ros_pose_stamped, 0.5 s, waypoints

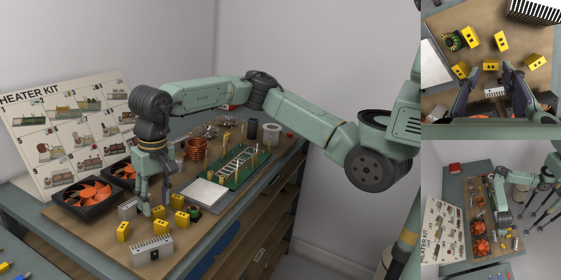R 641 292 64, 0 0 -100, 27 96 0, 46. Base. Camera 203 724 514, 50 -75 -42, -82 -57 4
pose: {position: {x: 0.6409, y: 0.2921, z: 0.0639}, orientation: {x: 0.135, y: 0.991, z: 0.001, w: 0.000}}
gripper: {position: 0.0459}
base: {forward: 0.0000, left: 0.0000, turn_left: 0.000}

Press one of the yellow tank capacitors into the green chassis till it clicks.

pose: {position: {x: 0.6409, y: 0.2912, z: 0.0442}, orientation: {x: 0.131, y: 0.991, z: 0.001, w: 0.000}}
base: {forward: -0.0002, left: 0.0000, turn_left: 0.000}
